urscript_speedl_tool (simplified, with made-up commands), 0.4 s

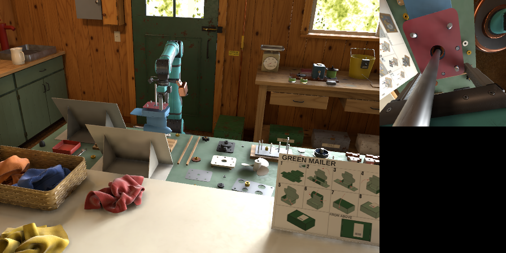R -137 694 1831, 0 100 0, 22 0 98, 101. Base. Camera 967, 1 41 91, 100 -2 0

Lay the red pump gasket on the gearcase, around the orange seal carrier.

speedl(in_tool([0.001, 0.000, 0.034, 0.00, 0.00, 0.00]), a=5)
rq_move(40)
set_base([0.000, 0.000, 0.000])
